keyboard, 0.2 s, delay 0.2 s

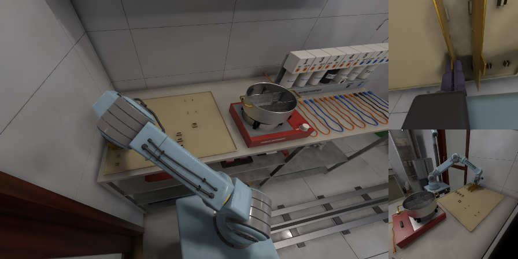R -329 578 457, 1 100 0, 20 0 -98, 2. Base. Head -12 51. Camera 647, 0 77 64, 100 0 0

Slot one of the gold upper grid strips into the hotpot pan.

> d2 r33 q3 x2
